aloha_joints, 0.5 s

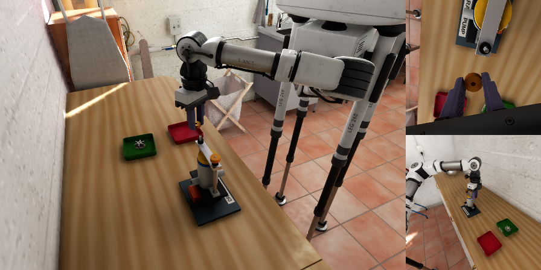R joints -38 115 79 100 64 95 -159, 693 -143 1149, 0 0 -100, 100 6 0, 26. Torso joints 687. Base. Camera 1114 306 1561, -57 -57 -60, -70 72 -2
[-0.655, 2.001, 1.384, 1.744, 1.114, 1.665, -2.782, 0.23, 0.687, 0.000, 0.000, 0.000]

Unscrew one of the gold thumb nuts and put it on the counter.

[-0.552, 1.915, 1.449, 1.876, 1.208, 1.580, -2.610, 0.00, 0.687, 0.000, 0.000, 0.000]
